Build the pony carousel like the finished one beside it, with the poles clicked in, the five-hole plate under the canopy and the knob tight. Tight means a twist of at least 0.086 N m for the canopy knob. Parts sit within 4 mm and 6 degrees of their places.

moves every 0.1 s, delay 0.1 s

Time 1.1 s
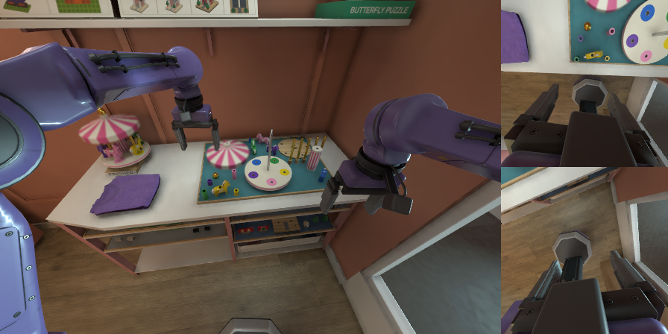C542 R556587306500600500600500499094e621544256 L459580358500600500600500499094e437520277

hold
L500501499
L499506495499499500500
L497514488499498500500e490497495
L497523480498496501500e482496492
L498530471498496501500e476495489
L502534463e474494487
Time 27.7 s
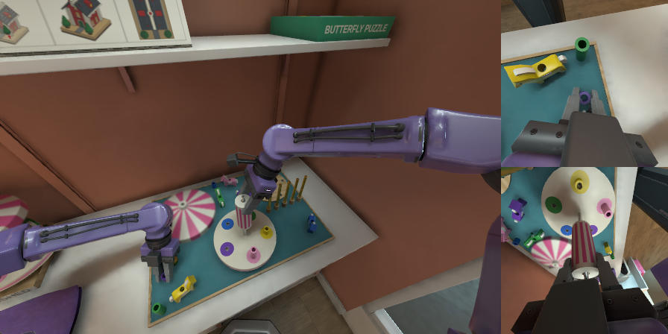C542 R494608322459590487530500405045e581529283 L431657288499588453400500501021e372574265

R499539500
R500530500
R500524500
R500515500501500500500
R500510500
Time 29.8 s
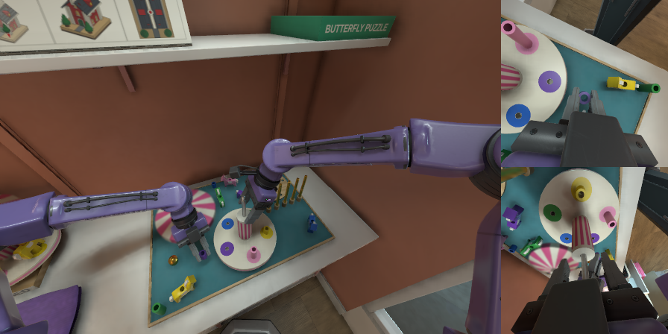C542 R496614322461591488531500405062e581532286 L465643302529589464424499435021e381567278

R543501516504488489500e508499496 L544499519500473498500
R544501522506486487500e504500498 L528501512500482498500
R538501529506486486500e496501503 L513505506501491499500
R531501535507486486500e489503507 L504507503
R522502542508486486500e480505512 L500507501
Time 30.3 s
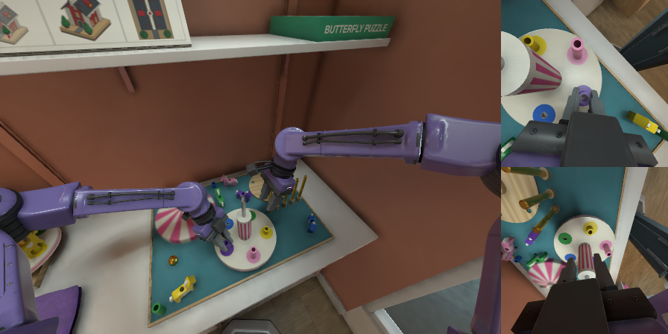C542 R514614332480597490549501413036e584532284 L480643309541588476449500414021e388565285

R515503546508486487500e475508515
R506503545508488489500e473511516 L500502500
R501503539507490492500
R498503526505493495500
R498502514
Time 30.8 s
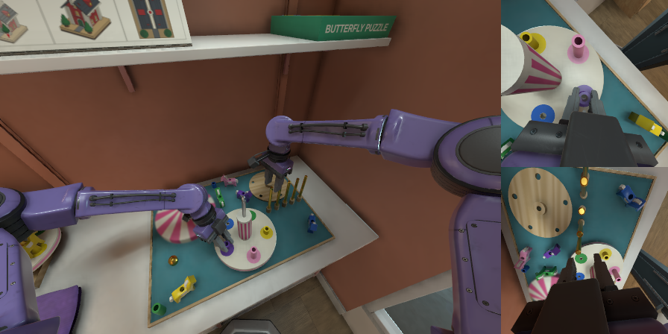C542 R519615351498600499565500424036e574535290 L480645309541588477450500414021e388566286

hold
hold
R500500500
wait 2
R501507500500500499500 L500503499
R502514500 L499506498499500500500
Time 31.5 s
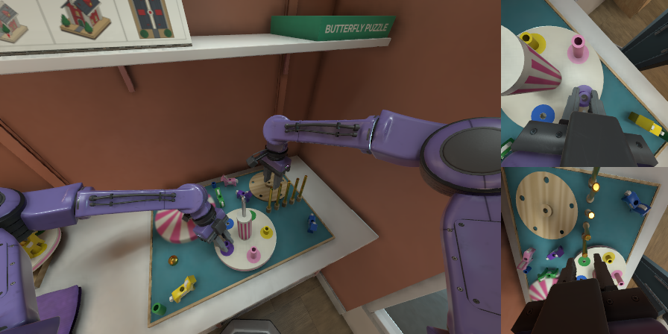C542 R518616353499600500566501425036e571537292 L480645309541588477449500414021e388566286

R502525500500500499500 L499508498
R500532501 L499507500
R500540500e498516511 L500504500
R500542500e499519512
R501539500
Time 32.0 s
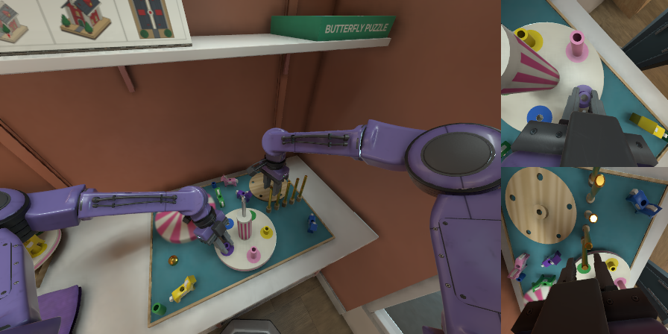C542 R519627353501600500566500425036e570541295 L480647308541588476450500414021e389567286

R501531500
R500520500
R500512500
hold
hold
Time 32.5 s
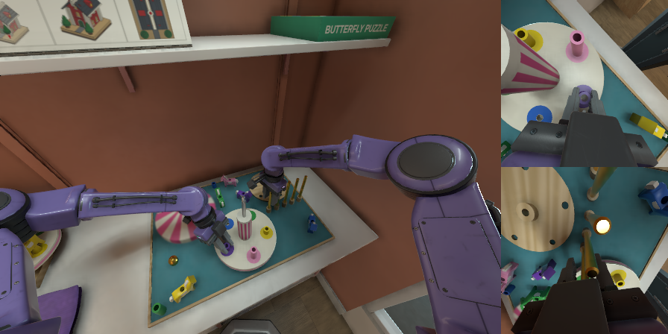C542 R519641353500600500566500425036e569547298 L480647308541588476450500414021e389567286

hold
R500500500500500500471
hold
hold
hold
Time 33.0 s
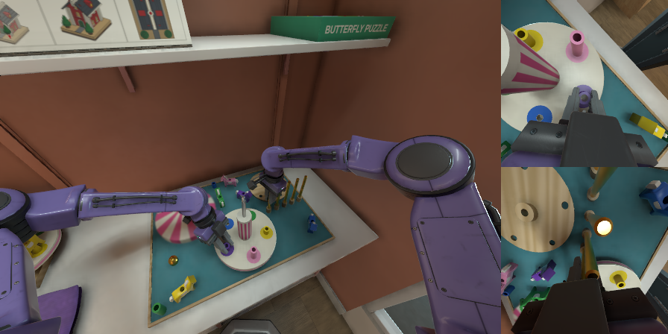C542 R519641353500600500566500425012e569547298 L480647308541588476450500414021e389567286

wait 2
R500496500 L500501500500500500514
R500490500
R500475500
R499462498e506483490 L500499499
R498453491500499500500e508477486 L500495499
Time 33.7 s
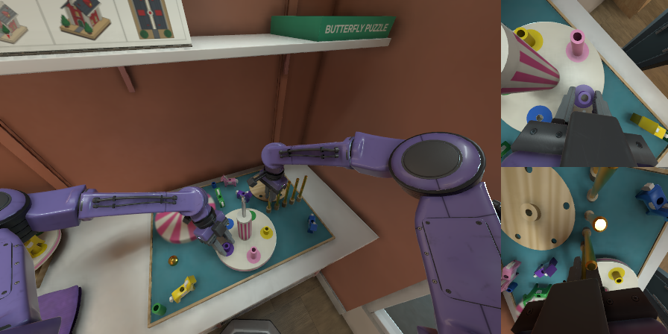C542 R519636353500600500566500425011e569545297 L480648308541588476450500414035e389567286

R497454480500496500500e510475483 L500488500
R494465464500493500500e512473479 L499478505500498500500
R492480451500490500500e513476479 L497472513500494500500
R490493443499489500500e512479480 L492476530500486500500
R490500444499488500500e510483483 L487485547500479500510
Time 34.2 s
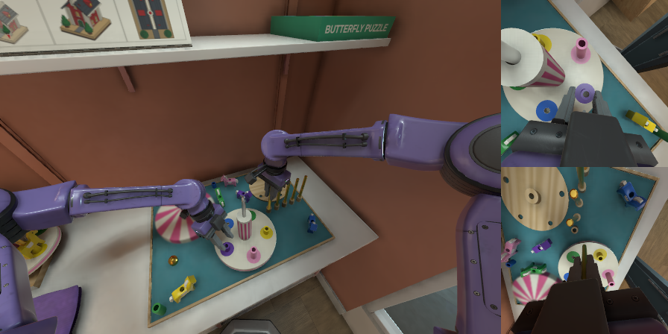C542 R516620339500600501573501431011e574533289 L479640311542588478454500411035e387564284

R492504456499491500500e506489488 L482494562500473500500
R495506471499494500500e504495494 L480499570500470500500
R498507485499497500500 L478501573500468500500
R499506494 L478501573501467501500
R500504498 L477501573501467501500
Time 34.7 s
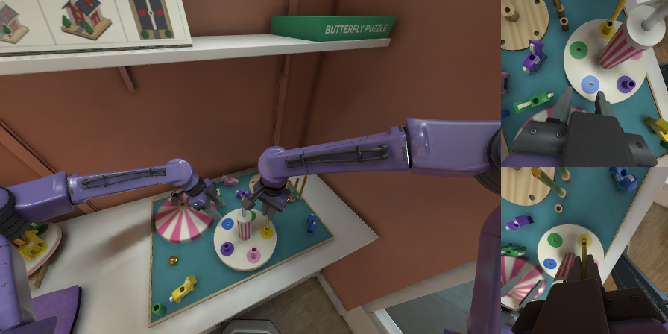C542 R514621324500600500580500440011e578528284 L471637340547588497496499400045e388563284

L478500573501467501500e516500514
L477500573501467500500
L477501572501467500500
L477504568501469500500
L480509560501472501500
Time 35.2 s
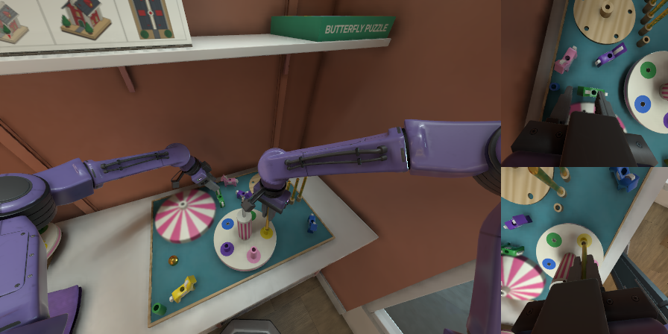C542 R514622324500600500580500440011e577529284 L460637373542588521546499411045e396563291

L486519543501480501500
R500500500 L492528525501488501500
L496527511
L498519503501498500500
L500510500
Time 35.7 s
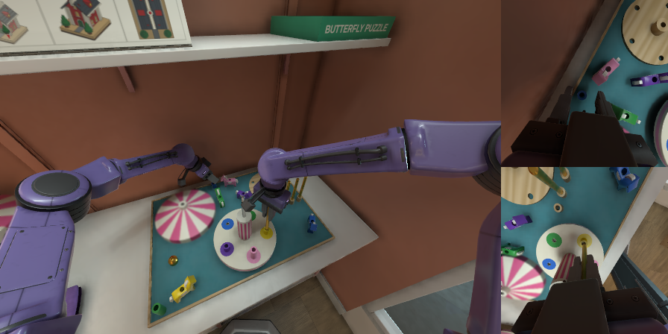C542 R514622324500600500580500440011e577529284 L454646388535588531566500425045e406567298

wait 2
L500500500
hold
R500500500 L500501500
R500503501 L499506499
R501506501 L499513499
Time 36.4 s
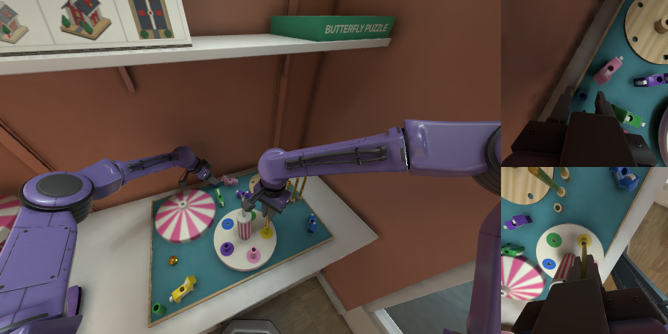C542 R514622324500600500580500440011e577529284 L454648388535588531566500425045e406569299

R501508501 L499519499
R500509500 L499521500
R500511500 L499517500e500513501
R500513499 L500510500500499500468
R501513498 L500505500
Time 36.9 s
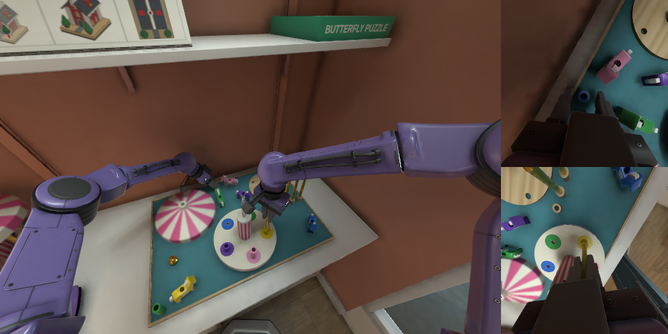C542 R514626324500600500580500440011e576530285 L454656388535588531566500425045e407573300

R501513498
R501512499
R500511499e499506505
R500511500 L500501500500500500491
R500511500
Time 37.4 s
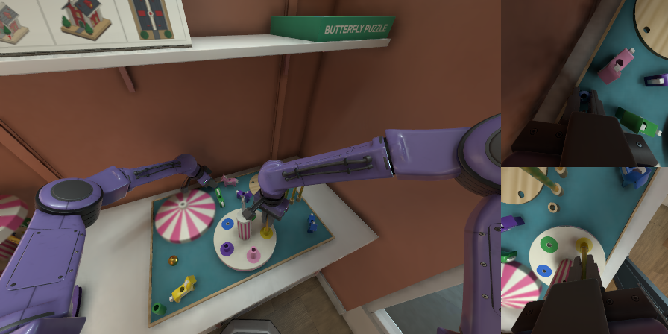C542 R514632324500600500580500440012e575532287 L454657388535588531567500426020e407574300

R501511500
R500510500
R500509500
R500512500
R501512500
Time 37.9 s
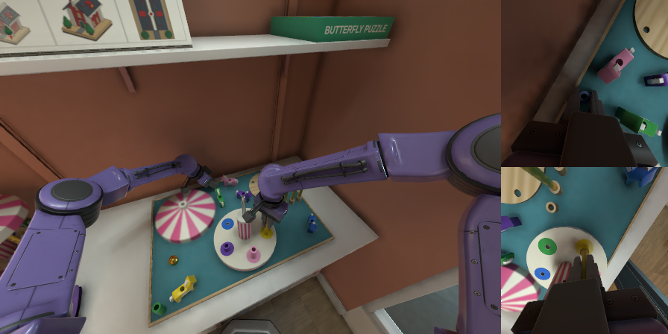C542 R514635324500600501580500440011e574533289 L454657388535588532567500426020e407574300

R501511500499500500500
R501506500
R501501499
R501498499
R501495500
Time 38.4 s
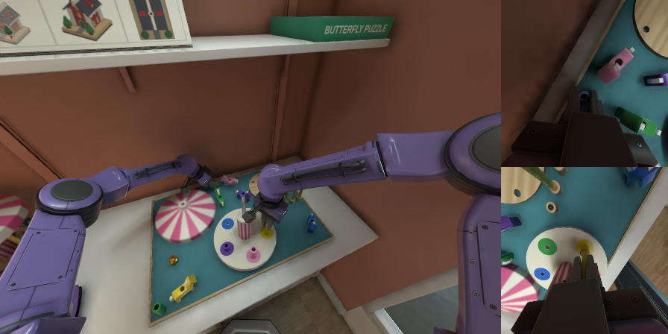C542 R514635324500600501580500440011e574533289 L454657388535588531567500426020e406574300

hold
hold
R500496500
hold
hold
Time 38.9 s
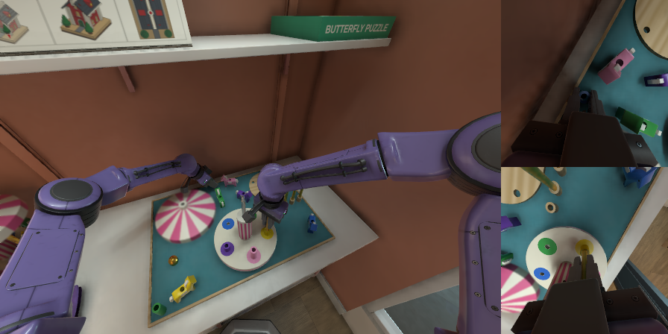C542 R514634323501600500580499440011e574532288 L454657388535588531567500426020e407574300

R500498500500500501514e505502501 L500497500
R500500500 L500492500
L501478500
L501465498500501500500
L502454495500502500500
R500500499 L505454488499504500500
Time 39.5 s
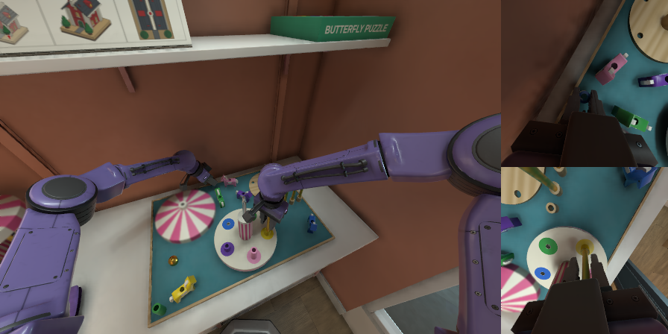C542 R514634324500600500580500440025e575533288 L454650388535588532567500426020e405570299

R500496499 L512464474499509500500
R500490499 L518477460499513500500
R500477500 L522489449500517500500e478489483
R499463500 L524496444500518500500e478494483
R499453500 L525500441499519500500
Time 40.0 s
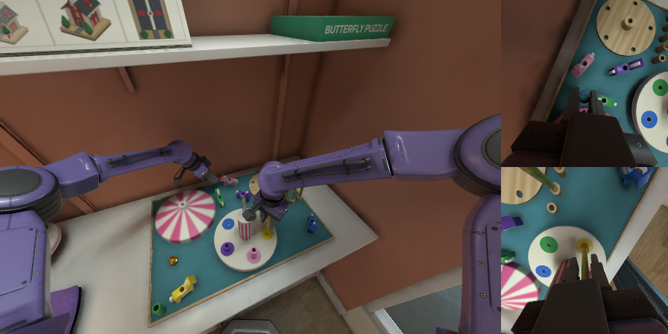C542 R514631323500600500580500440025e576532287 L460636375539588526555500417020e398560292

R501451501e509486483 L526501441499520500500
R504462508e507493490 L526504441499520500500
R508475519e506501498 L526506442499520499500
R514490534e502509508 L524510444499518499500
R519498546500500500510e501515514 L522513450499517500500
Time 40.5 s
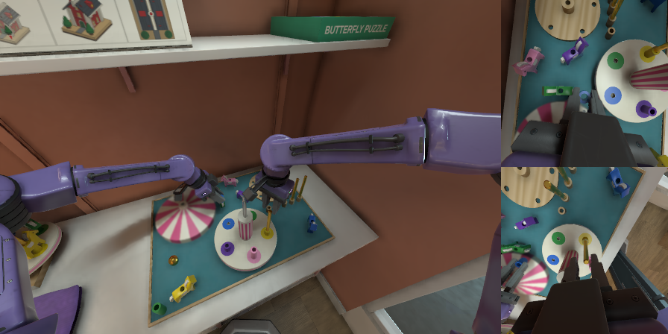C542 R515612326500600501580500440025e579527282 L471636349545589513528500404020e391558286

R522505554e499520519 L516514463500512500500
R523508556500500500500e496523521 L511514476500508500500
R522511551e495523521 L505513488
R518511542e494521518 L502512495
R511509527 L500509499
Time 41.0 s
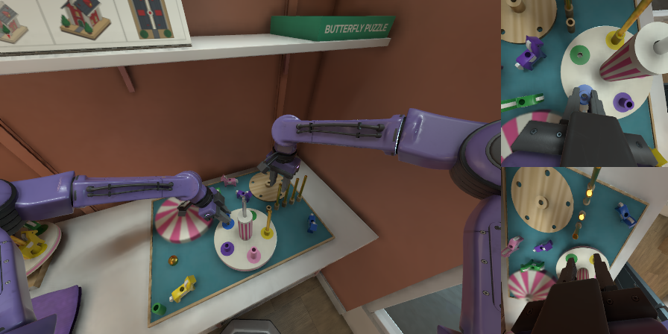C542 R525613349500600499580500440035e578535289 L478642333546588505511500401020e390559286

R506505514 L500505500
R502502505
hold
hold
hold
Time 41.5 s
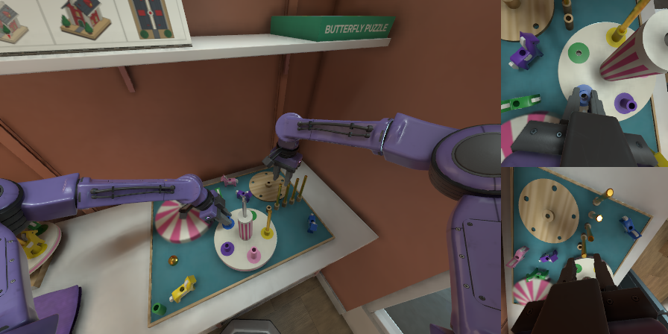C542 R528616357500600500580500440035e577539293 L479644333547588505510500401020e391560286

R500507501 L500504499
R501514503 L500507498
R501525503 L500509498
R500533502 L501507499
R500540500e500516509 L501504500
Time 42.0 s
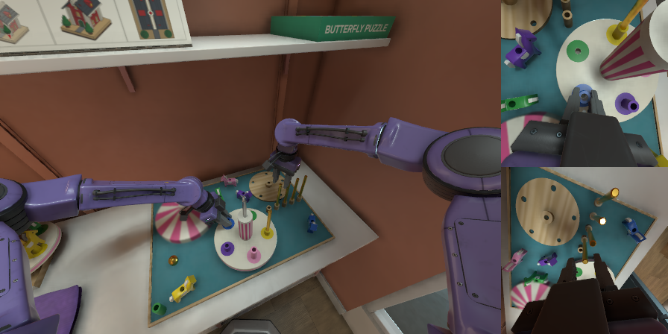C542 R528622357500600500580500440035e577541294 L479647332547588505511500401020e391561287

R500542499e500518510 L500502500500501500500
R501538500e500517509
R500531501e498514507
R500520501e499509504
R500512500e500506502
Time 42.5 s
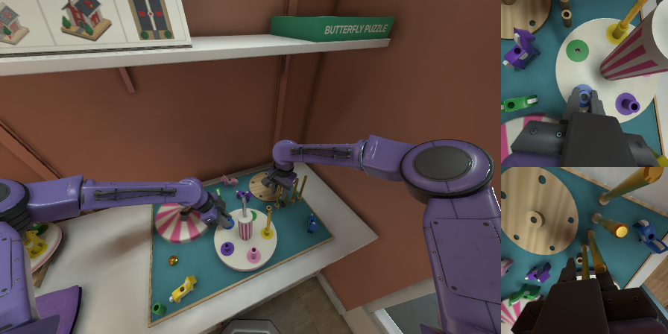C542 R528639357500600500580500440035e576549298 L479647332547588505510500400020e391561287

R500505500
hold
hold
R500500500500500500471
hold
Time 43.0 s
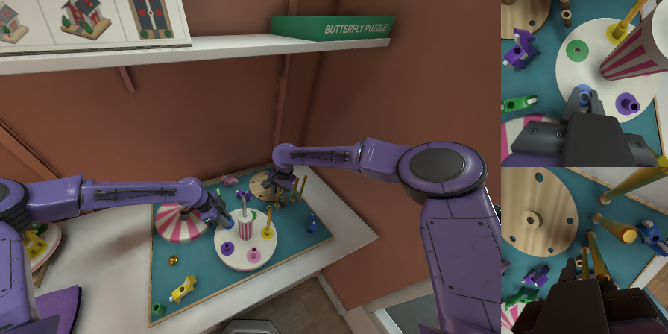C542 R528641357500600500580500440033e576550299 L479647332547588505510500400020e391561287

hold
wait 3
L500502500500500500515
hold
hold
hold
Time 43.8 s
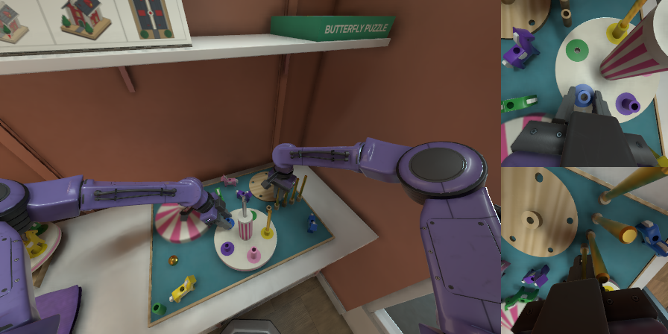C542 R528641357500600500580500440012e576550299 L479647332547588504510500400035e391561287

R500498500
R500495500
R500484500 L500499500
R499470500 L500498500
R496458498500497500500 L499493500
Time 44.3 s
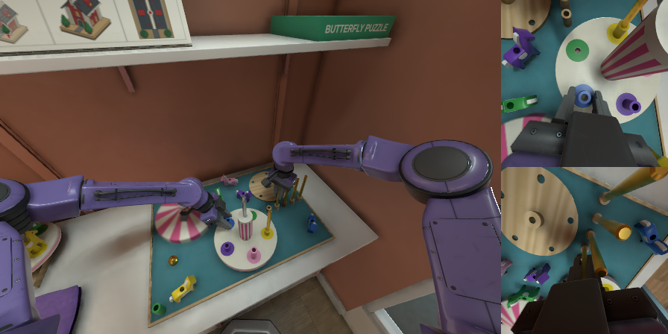C542 R528638357500600500580500440012e576549298 L479647332547588504510500400035e391561287

R489452495501493500500e501481490 L498487500
R476458488500483500500 L492482501500500502500
R461471480500472500500 L481479502499500506500
R448485474499463500500 L466477504499500510500
R440494471500458500500e476503506 L452476505499500513500
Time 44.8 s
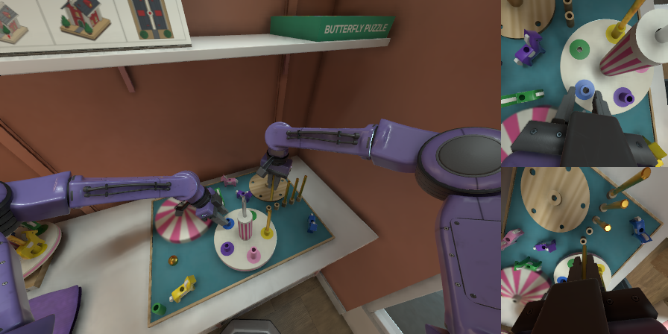C542 R518620352500600501593500462012e575542294 L474641333543590504510500400035e389558285

R437499469500456500500e473508509 L443477506498500515500
R437501468500455500500e470511509 L440477507498500517500e488489480
R439501470500456500500e467512508 L439477508498500517500
R442502472500459500500e466513507 L439477508498500517500
R452503477500466500500 L441477507498500517500
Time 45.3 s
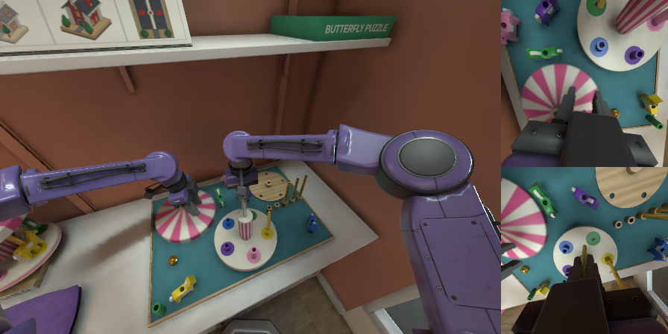C542 R490619338501600500595499531012e562544297 L448630336521598502510500400035e384553275

R466505483500476501500 L445477506498500516500
R481505490500486501500 L456480505499500513500
R493505496 L471485504499500509500
R498504499 L486492502
R501503501500500500500 L494497501
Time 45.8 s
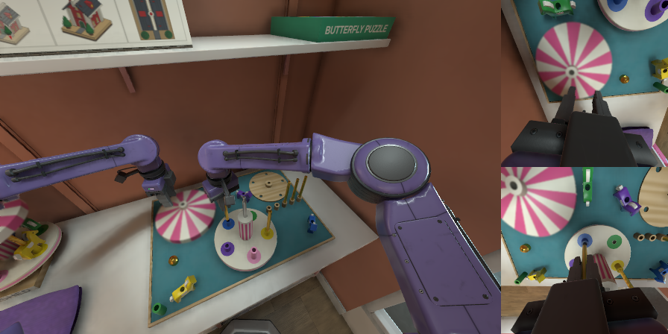C542 R477622332500600500582500558012e553549299 L428621338502600500510500400035e382548270

L498499500500500501500
R500500500
hold
hold
hold
R501503500
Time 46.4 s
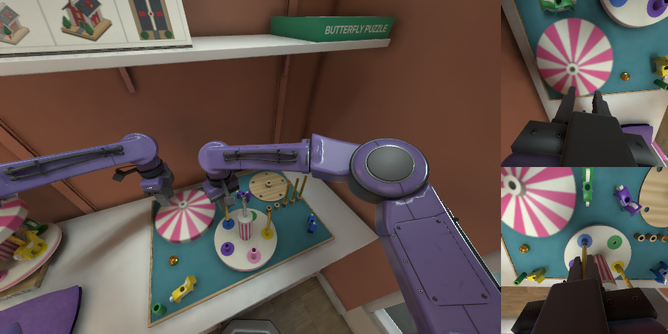C542 R477622332500600500582500558012e552549299 L427621338500600500510500400035e382548269

R501507500
R501509500501500501500
R501509500
R501510500
R500513500
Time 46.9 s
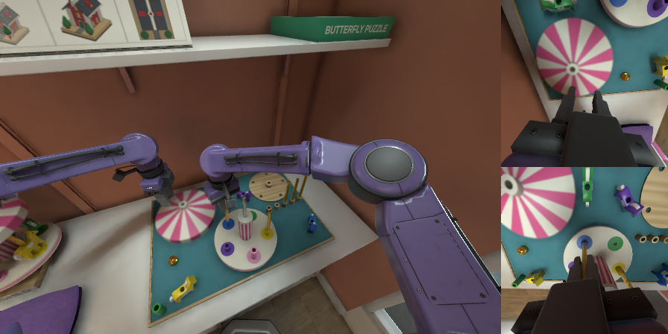C542 R478625332499600501582500558012e553550299 L427621338500600500510500400035e382548269

R500514501e500509503
R500514501e499510504
R500512501
R500511500
R500511499
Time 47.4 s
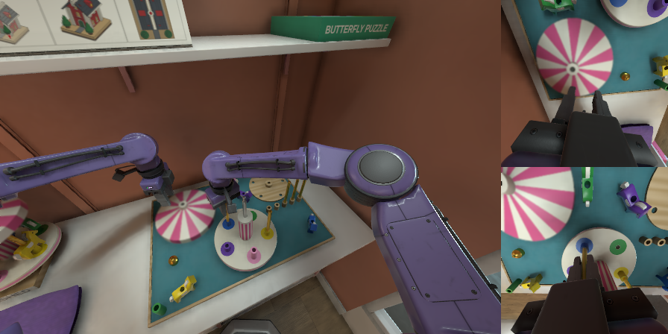C542 R478631333499600501582500558012e553553301 L427621338500600500510500400035e382548269

R500511499
R500511500
R501511500
R501511500
R501513499
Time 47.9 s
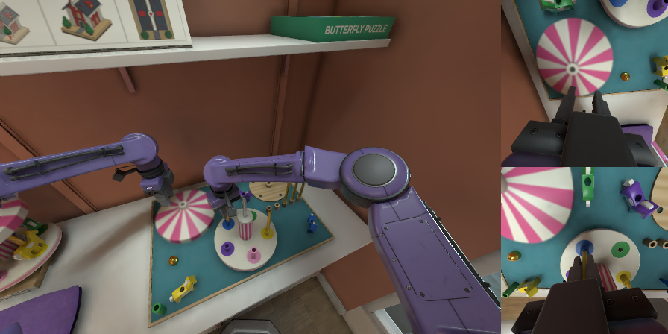C542 R478635333499600501582500557012e552555301 L427621338500600500510500400035e382548270

R501514499500500500500
R501513499
R501509499
R501504499
R501500499 L500500502
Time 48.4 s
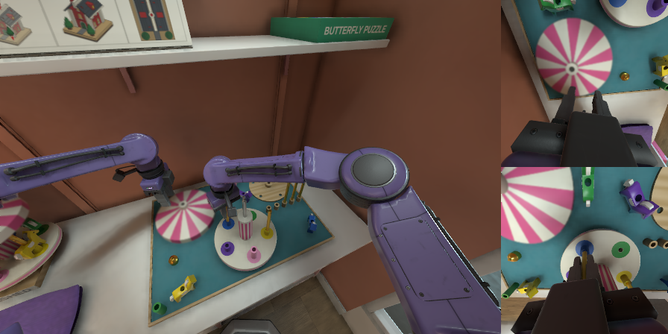C542 R477635333499600502582500557012e552555302 L427621338500600500510500400035e382548270

R501498499
R501497499
hold
hold
hold
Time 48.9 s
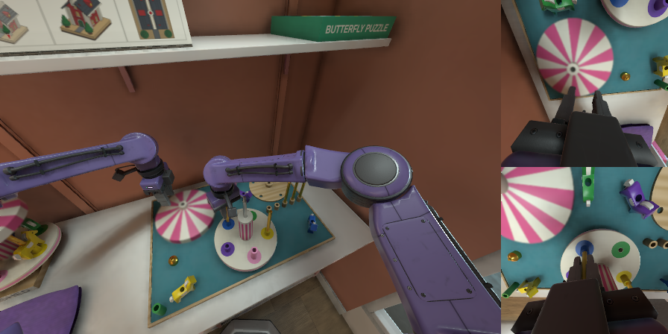C542 R478635332499600501582500557012e552554301 L427621338500600500510500400035e382548269

R501499500500500499514
R501500500e500504501
hold
R501502499
hold
R500500499
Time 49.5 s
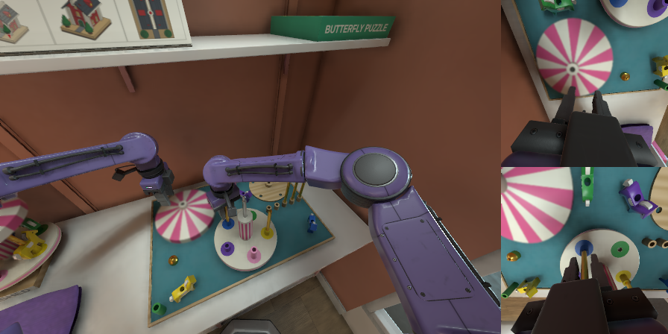C542 R478635333500600502582499557026e552555301 L427620338500600500510500400035e382548269

R500496500
R500490500
R500476500
R500462500
R500451500e504479492
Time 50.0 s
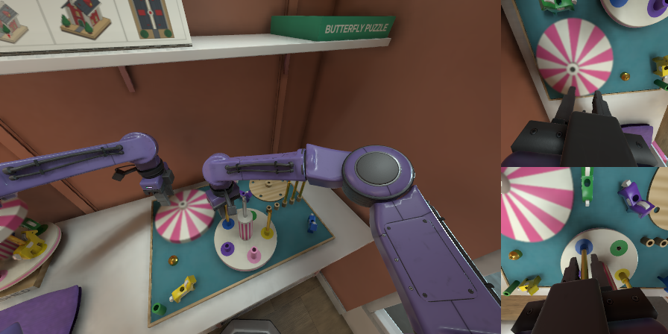C542 R478631333500600501582499557026e552553300 L427620338500600500510500400035e382548269

R499449498500499500500e504481492
R496457493501496501500
R490470486502490502500
R480484472504480504500
R470493458506471507520
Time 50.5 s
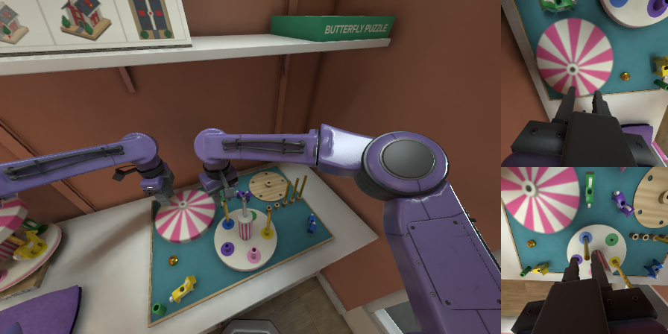C542 R476611330498600503579500562026e554544297 L427621338500600500510500400035e382548269

R463499447507464509500e501503502
R460502442507461511500e499510505
R458510440505460512500e495518509
R458520440504461513500e490526511
R459532441502462513500e485535513
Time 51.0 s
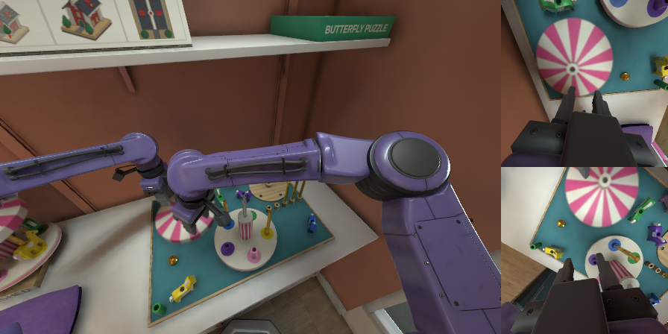C542 R460611308481598507535500594046e553546298 L427620338500600500510500400035e382548270

R461541442500463512500e482544513
R463546444499464512500e479550511
R465548444498465512500e475554507
R468547449497468511500e474553502
R473543456497473509500e477550499
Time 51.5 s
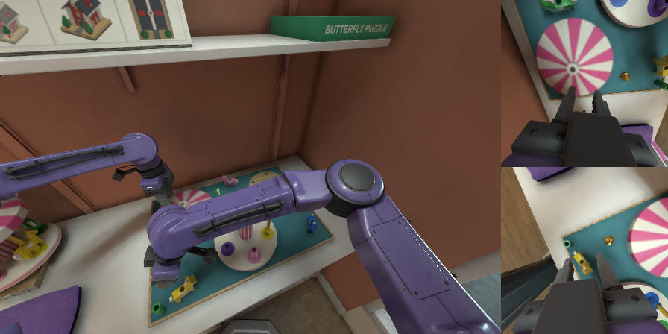C542 R443628281463592491477500597046e544565302 L427621338500600500510500400035e382548269

R482532470498482506500
R491520484498491503500
R498510494499497501500
R500504499
hold
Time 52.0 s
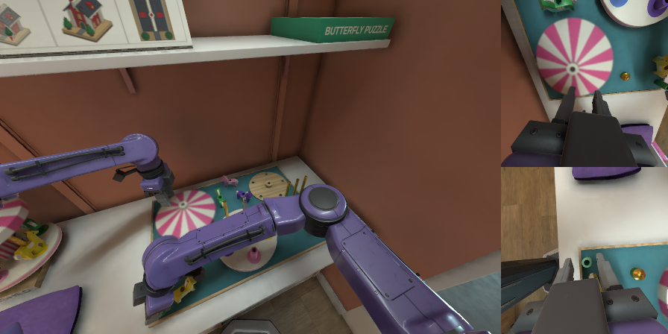C542 R435642268459588477452500587046e537580302 L427621338500600500510500400035e382548270

hold
hold
R501507502
R502514503500500501500
R502520503
R501521501
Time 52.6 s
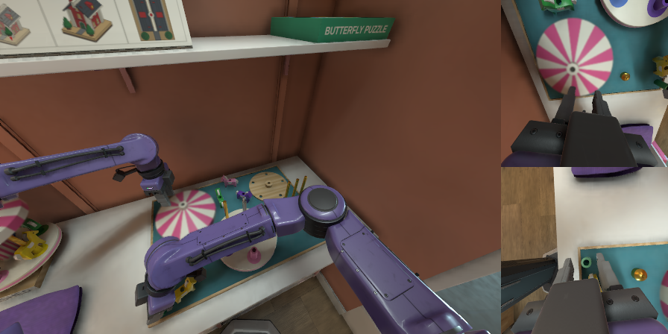C542 R435645269459588477451500587046e538581302 L427621338500600500510500400035e382548270

R501517500e499512499
R500511499
R501506500
hold
hold
